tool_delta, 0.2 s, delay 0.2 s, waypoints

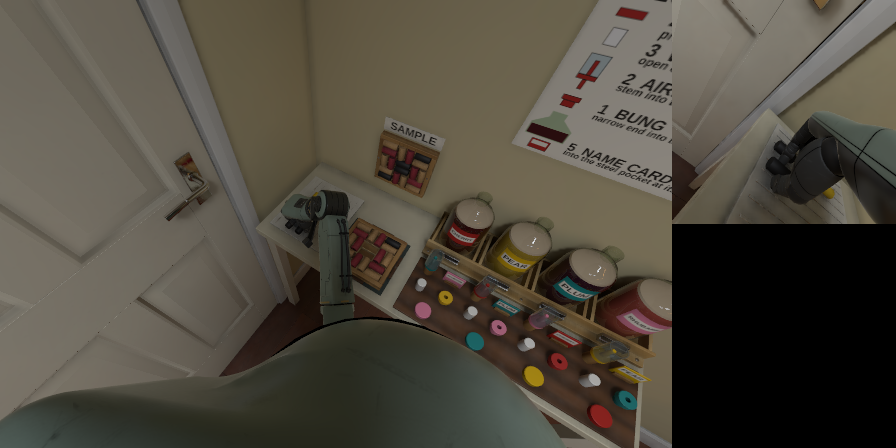R -113 773 534, 5 98 17, -83 -6 56, 8, tips 19 36 149, 21 75 151, 8 52 90, -13 48 80. Base. Head 21 55. Camera 802, 0 82 57, 100 0 0

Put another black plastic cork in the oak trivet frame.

R499500498502499500492t501507498i501492497m500499496r500500496 B500500500
